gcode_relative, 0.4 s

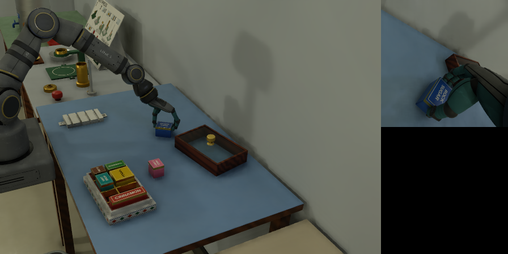R 572 -9 36, 0 0 -100, 81 -59 0, 51, tips 13 4 105, 20 68 105, 5 68 105. Base. Camera 49 -1176 771, 41 76 -50, 89 -45 3

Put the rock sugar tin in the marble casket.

G91 G1 X-10.0 Y-12.5 Z34.2 A0.0 B0.0 C1.8 S36.7
